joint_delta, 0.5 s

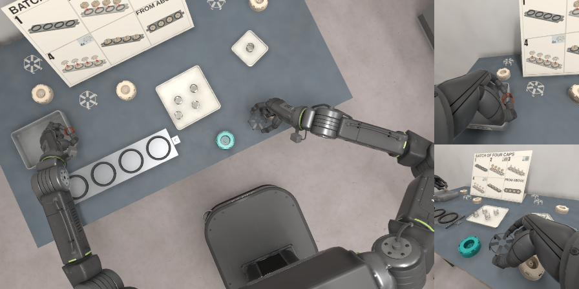R joints 33 56 -52 118 54 -39 60, 476 -108 74, -7 64 -76, 99 12 0, 33, tips 13 7 104, 13 69 105, 6 38 53, -9 36 47, -18 35 43. L joints 42 50 -33 70 58 -49 43, 656 396 78, 23 -44 -87, -88 -48 1, 10, tips 15 -23 91, 15 -55 91, 5 -37 54, -9 -35 49, -18 -35 44. Torso joints 699. Base. Camera 411 63 1149, 4 -3 -100, -39 -92 1

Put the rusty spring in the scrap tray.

R500501500501500500500485t499512499i501487498m500500500r500500500l500500500 L562412509236509590384490t500495498i500504498m500500500r500500500l500500501 B500500500
